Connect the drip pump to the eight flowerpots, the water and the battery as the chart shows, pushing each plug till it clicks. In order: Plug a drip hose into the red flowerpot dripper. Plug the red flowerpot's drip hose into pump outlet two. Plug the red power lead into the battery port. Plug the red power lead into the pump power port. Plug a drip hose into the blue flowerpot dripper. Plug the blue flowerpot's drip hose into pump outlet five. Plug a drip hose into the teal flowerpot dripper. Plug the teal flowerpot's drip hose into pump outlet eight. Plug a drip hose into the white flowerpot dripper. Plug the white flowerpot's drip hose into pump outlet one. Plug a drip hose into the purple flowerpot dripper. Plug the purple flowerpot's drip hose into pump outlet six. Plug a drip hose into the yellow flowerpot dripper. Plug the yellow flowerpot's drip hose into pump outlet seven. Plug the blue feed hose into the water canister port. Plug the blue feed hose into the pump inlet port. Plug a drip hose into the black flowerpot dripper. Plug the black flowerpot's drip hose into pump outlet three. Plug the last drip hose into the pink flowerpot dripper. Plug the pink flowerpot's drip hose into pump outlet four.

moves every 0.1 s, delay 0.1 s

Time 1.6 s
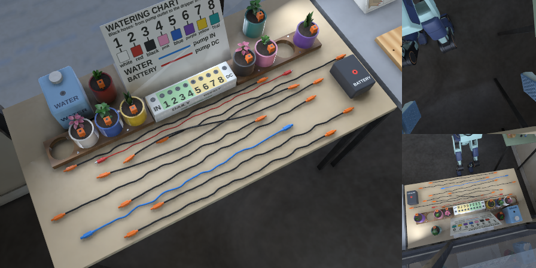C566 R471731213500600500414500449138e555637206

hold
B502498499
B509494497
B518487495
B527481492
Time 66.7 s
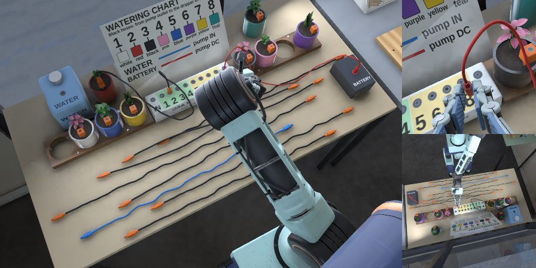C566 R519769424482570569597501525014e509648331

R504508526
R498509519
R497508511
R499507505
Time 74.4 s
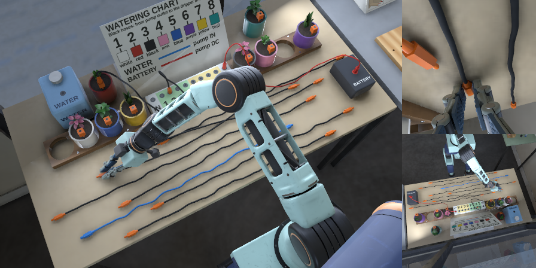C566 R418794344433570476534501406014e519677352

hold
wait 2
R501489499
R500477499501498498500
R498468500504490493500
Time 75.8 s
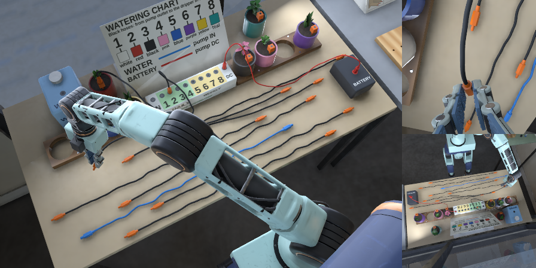C566 R416764344493599488590501456014e488656311

R513474504531464494500
R518479509532465498500e516459445
R524484513532465503500e521461442
R525490514529467506500
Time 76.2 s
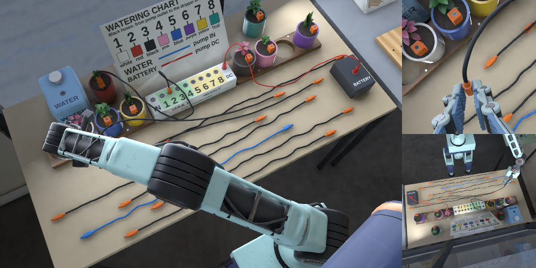C566 R421753346496595532600502507014e491642289

R524497514522473507500
R523502514518477507500
R520503522514482506500
R514505539509490504500
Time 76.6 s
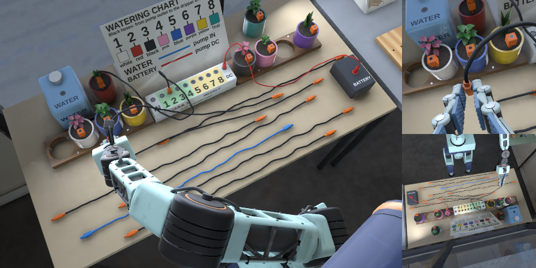C566 R432752353468577555587502549014e495636266

R507511547504496502500e480521520
R497513538e485515529
R492509521
R494504507
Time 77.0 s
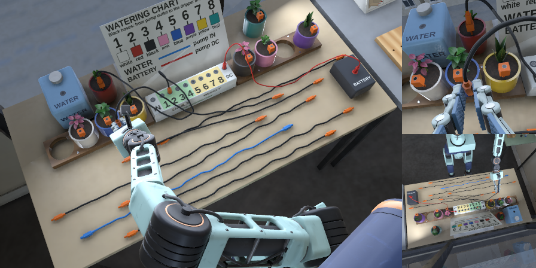C566 R434755369459571558582501557014e487645269

hold
hold
hold
R500500500
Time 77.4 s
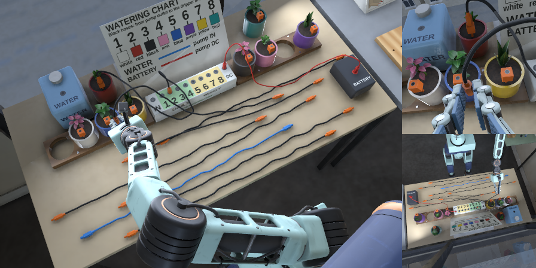C566 R433756371459571558582501557014e486647271

hold
hold
hold
hold
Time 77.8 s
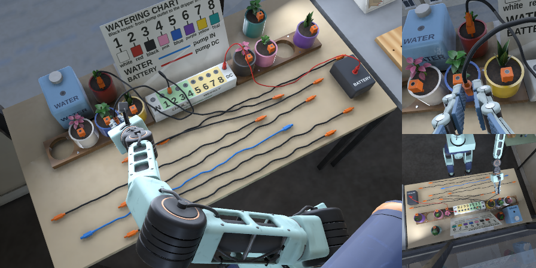C566 R433756371459571558582501557014e486647271

hold
hold
R486503503
R473506506501500500500
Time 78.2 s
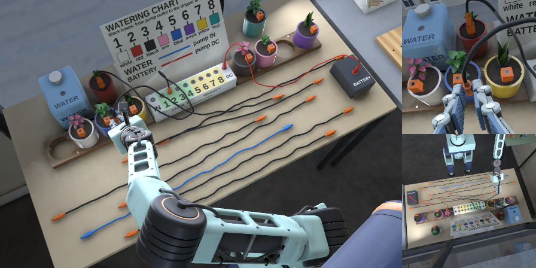C566 R433756371459571558582501557014e486647271

R475506511
R485502513
R493500511
R497501505
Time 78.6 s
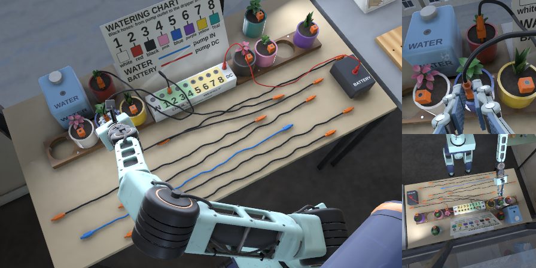C566 R424758375460570559582500557014e483650277

R499501501
R499501501
R499503501
R500505501
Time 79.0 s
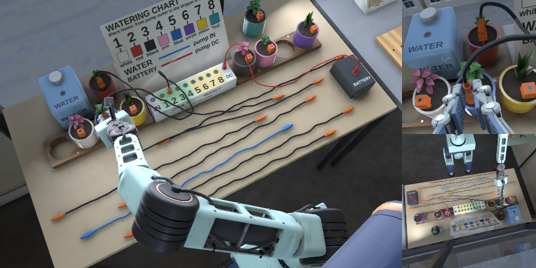C566 R423759377459570558582500557014e483651278

R500507500
R500509499
R500511499
R500512499
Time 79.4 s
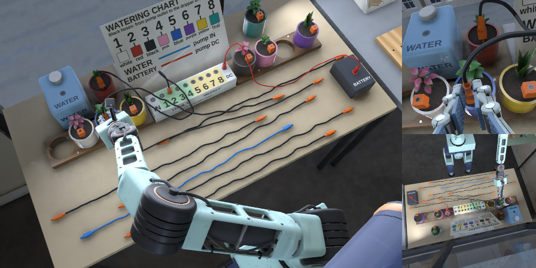C566 R423761377459570559582500557014e481653278

R501513499
R501515499
hold
hold
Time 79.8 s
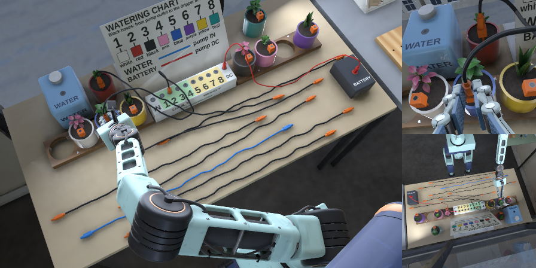C566 R423763377458569559582501557014e480657275

hold
R500504500
R500499500
R500498501
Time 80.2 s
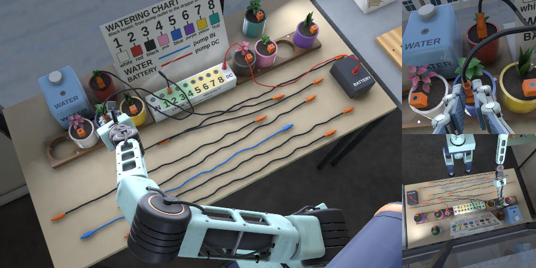C566 R423763377459569559582500557014e480657276

hold
R500498500
hold
R500498500500500500510
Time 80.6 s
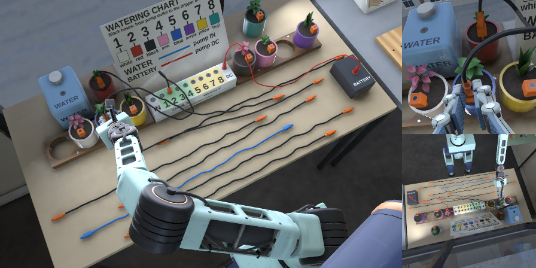C566 R423763377459570558582500557014e481654278

R500498500500500500507
hold
hold
R501499499
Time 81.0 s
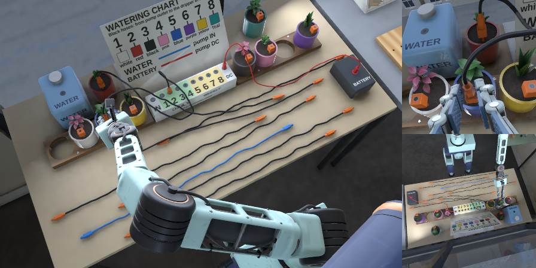C566 R422762377459570558582500557021e481654278

R503487497
R505473493
R511462484
R519460474500500500503
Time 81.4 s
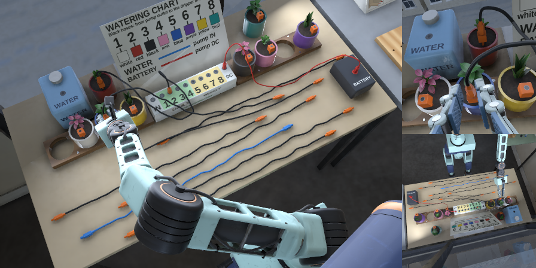C566 R424754375459570558582500557021e485648277

R531475467
R543492466500501500500
R555499478500503500500
R562499493500508500500
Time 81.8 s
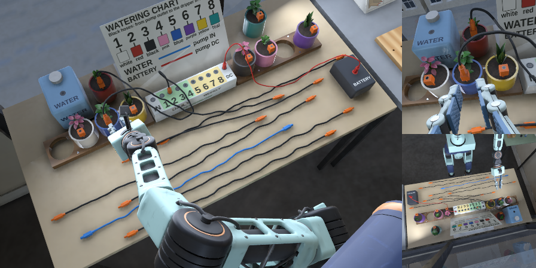C566 R439745361459570558582501557024e494637264

R557500504500521500500
R547503508499535499500
R536504508498542498500
R531504509497545499500e488511507
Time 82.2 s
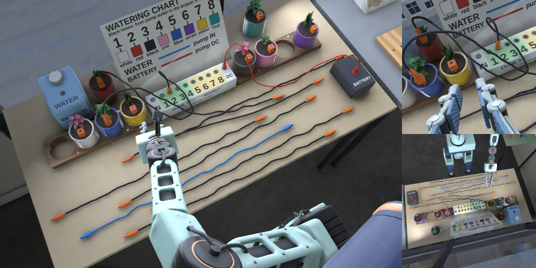C566 R462745362483571568597501523024e497637253

R529504509496546500500e482515518
R528505509495546500500
R528505511494546501500
R529505513494546503500
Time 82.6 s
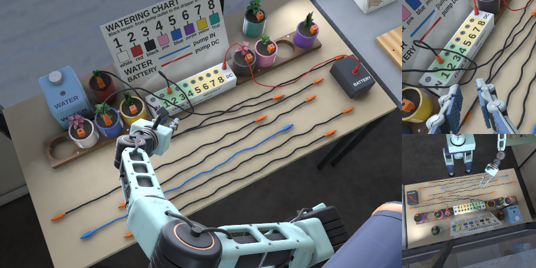C566 R475747367528575560590501457024e491642260

R530504514494546505500e483519551
R530505515494545507500e489518553
R531505517495545509500
R532505518497544510500
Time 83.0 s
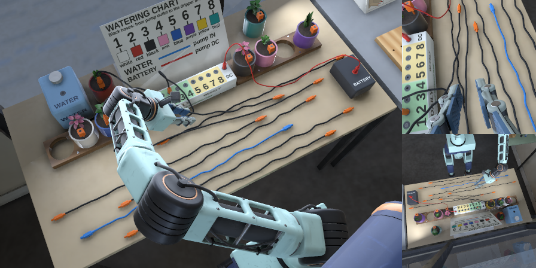C566 R488749373551583524542500409024e484649282

R533505518498543511500
R533505517500543512500e514504550
R533505518502543513500e517500543
R532505517504543513500e521495536
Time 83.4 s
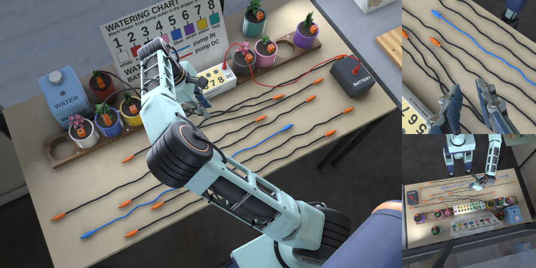C566 R502751380541591491477500403024e488652305

R532505516507542513500e522491528
R532506515510542512500e521488519
R531506514512542510500e518487512
R531506514514542509500e514487505
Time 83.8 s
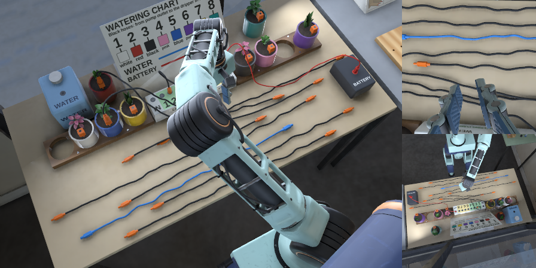C566 R516753387513598484423500437024e497649318

R529507515516541507500e509488498
R527507514518541504500e502491492
R525508514519541501500e494496486
R523508513520540499500e485504483
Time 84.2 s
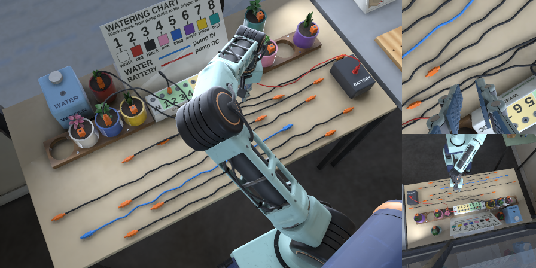C566 R529757393500600505400500496024e502644318

R522510513520540495500e474516480
R522511513520540491500e463533478
R519512514519539488500e453556476
R517513515518538486500e451580478
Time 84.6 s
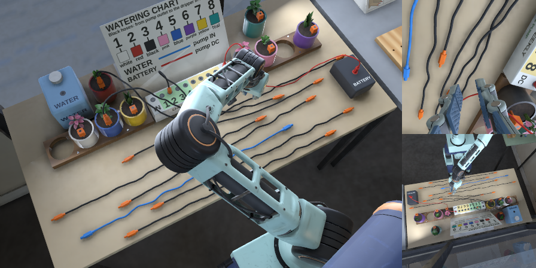C566 R539761399519594529416500554024e492651311

R517515516515536484500
R517518516512533483500
R522524518510528485500
R531534519507523487500
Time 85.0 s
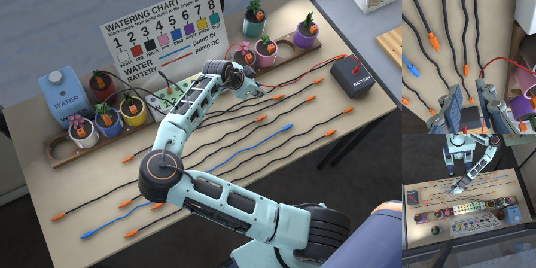C566 R547768406555579527454501589024e476688307

R531536516504515491500e516557527
R523531510502506496500
R512519504
R504507501
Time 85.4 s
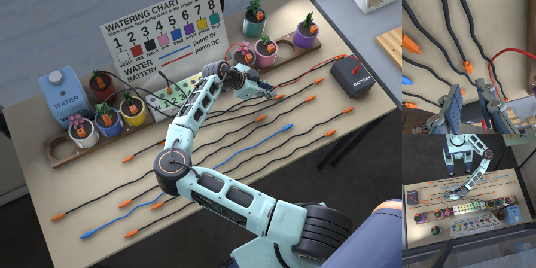C566 R559782412568570519472501596024e481713317

hold
hold
R500500500
hold
R501502501
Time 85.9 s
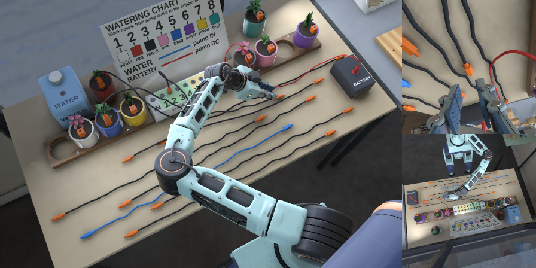C566 R559783412568571520471500596024e482713317

R507508505500499500500
R513516508500497500500
R515521507500497500500
R512521504500497500500
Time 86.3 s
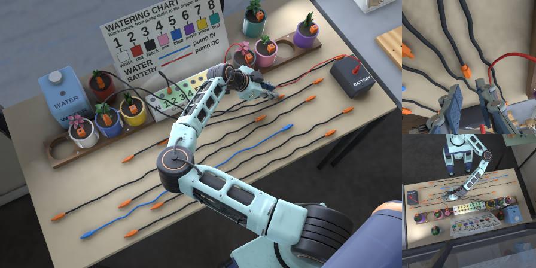C566 R562786414567571521470500595024e483715319

R507518502
R502514501
R500509500
R500505500
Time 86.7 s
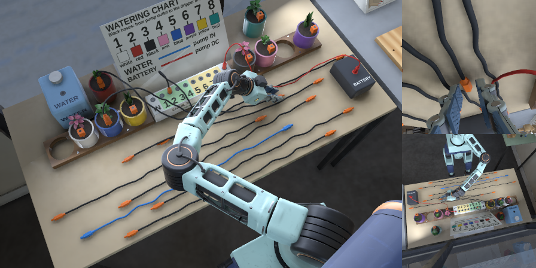C566 R565794415567571523467500595024e485719321

R500502500
R500501499
R500501499500500500476
hold
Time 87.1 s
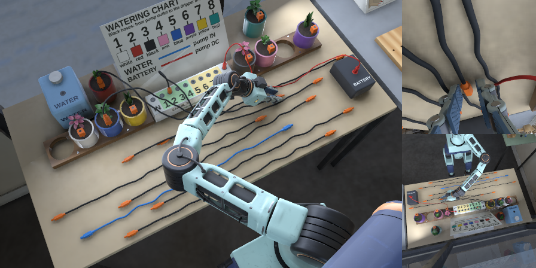C566 R565795415567571523467500594024e485719321

hold
hold
hold
hold
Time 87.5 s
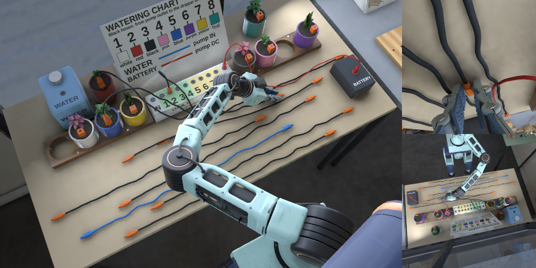C566 R565795414567570523467500595014e485719321

hold
hold
R500490500e498496499
R500477500500501501500e496487499
R497460499498504506500e497466507
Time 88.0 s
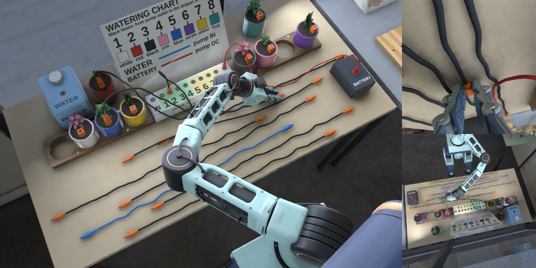C566 R565794414567570523467500594014e485719321

R495450497496509512500e503448518
R491447495495516520500
R487452492495521526500
R480456489497523529500
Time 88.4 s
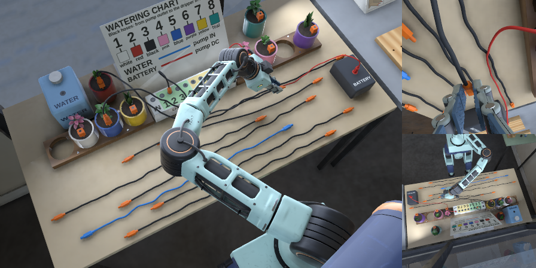C566 R563775413556582512480499598014e486698327

R475462485499524530500e525444516
R471467481501524530500e521449505
R468473479503523530500e517451496
R464479478506523530500e512453487
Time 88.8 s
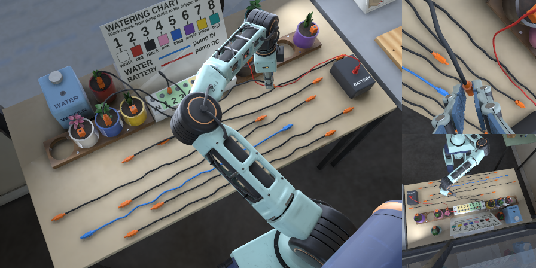C566 R552758407517598499515499599014e496673333

R462484479509523529500e507457480
R459491482511523527500e502463475
R456499486514523526500e500470472
R455510492516522524500e496481475
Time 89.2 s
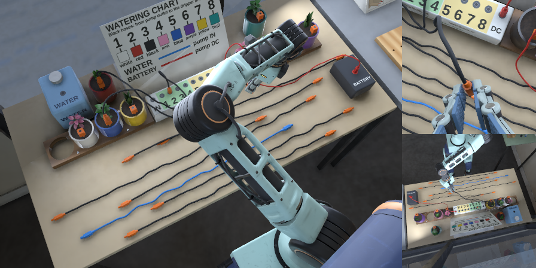C566 R536751398476596514548499588014e499654325

R456518497517522522500e491495481
R456525505516519518500e483511487
R455529512513514512500e477525490
R456528521508508506500e479530495
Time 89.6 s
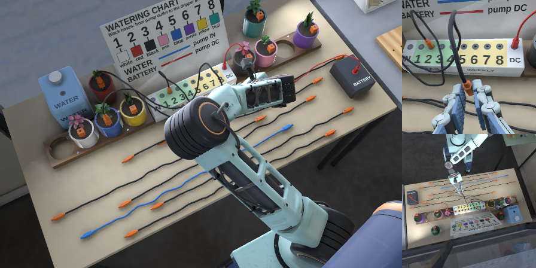C566 R516758397456577547574501568014e495651316

R459526527e484526500
R469519525e492520504
R480512520e496514505
R490505511
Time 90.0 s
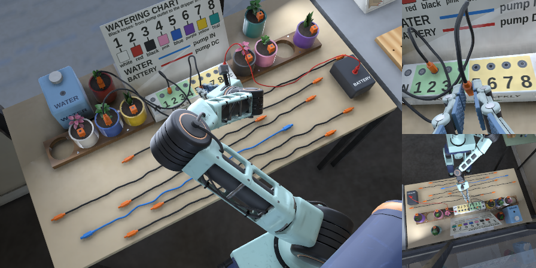C566 R499769407456571555578500562014e488662316

hold
hold
hold
R499502516
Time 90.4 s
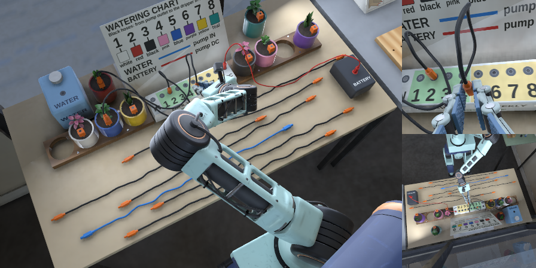C566 R497770409456571555578500562014e487663317

R497504530499500500500
R494508528e505512516
R491509518
R492508509
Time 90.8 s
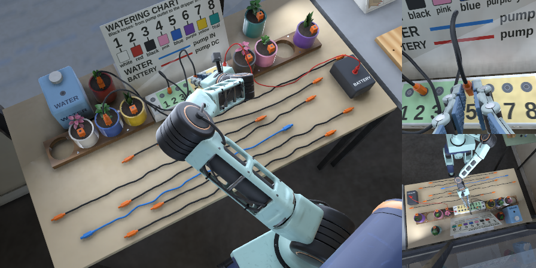C566 R495772419456572554578501562014e490666322

R496506504
R499506501
R499504501
R499503501
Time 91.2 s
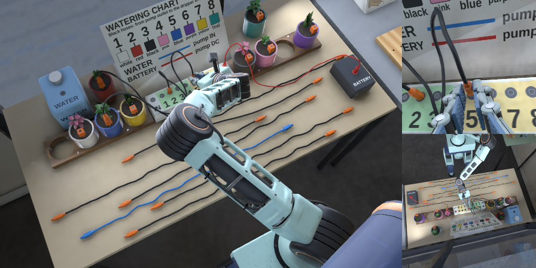C566 R493775421456571555578501562014e489670324

R500504500
R500507500
R501510499
R501512499
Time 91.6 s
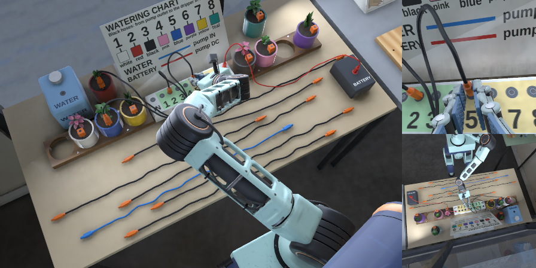C566 R493776421456571555578501562014e489671324

R501512499
R501514499
R501515499
R501512499
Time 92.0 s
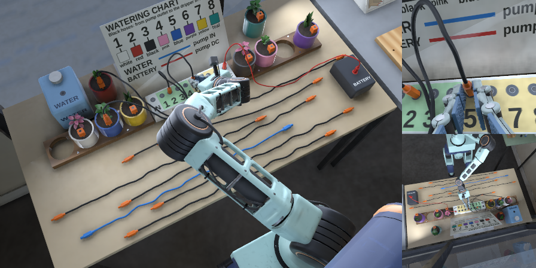C566 R493779421455570556578501562014e489673325

Re497508500
hold
hold
hold
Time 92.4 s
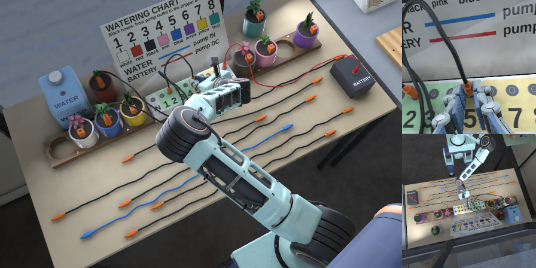C566 R493779421455569556578501562014e488675325

hold
R500505500
R499499501
R499497501
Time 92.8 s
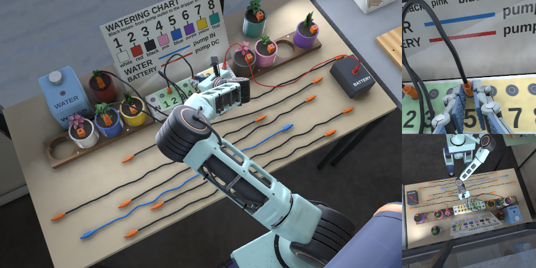C566 R493779421455570555578501562014e488674325

hold
hold
R500498500501500500510
R500498500501500500507
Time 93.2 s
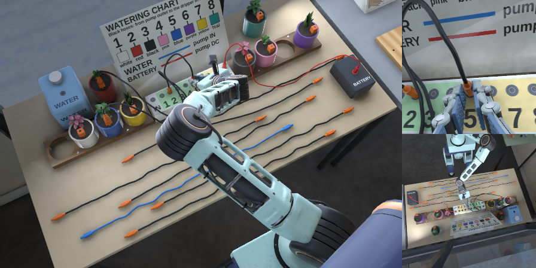C566 R493778421456572554578501562014e489672325

hold
hold
R503496497
R507487491
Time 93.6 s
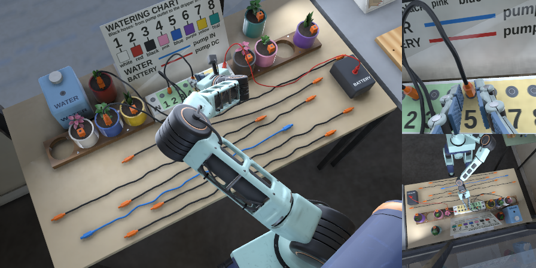C566 R493778421456571555578500562021e489672324

R515477481
R524470470e504471485
R533467467497496498503e509467488
R542468471492491494500e519466499
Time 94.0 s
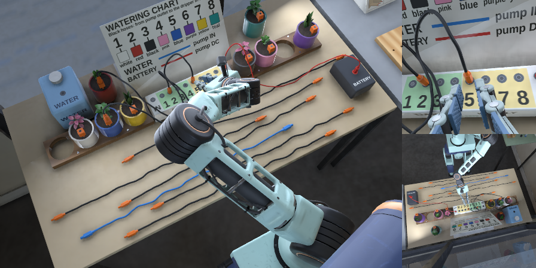C566 R501767412456572555578500563021e490663320

R547473481487486489500e524473510
R551479490484480484500e523486519
R555484496483477479500e519500525
R557488500484477477500e514511527
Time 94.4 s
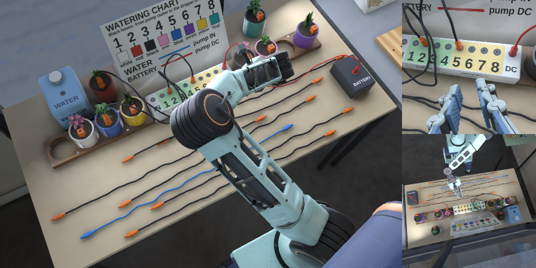C566 R521756404461587530561500579024e498652322

R557490503486477476500e509519526
R556493505488477475500
R555496507491477474500
R553500510494478474500e497527513
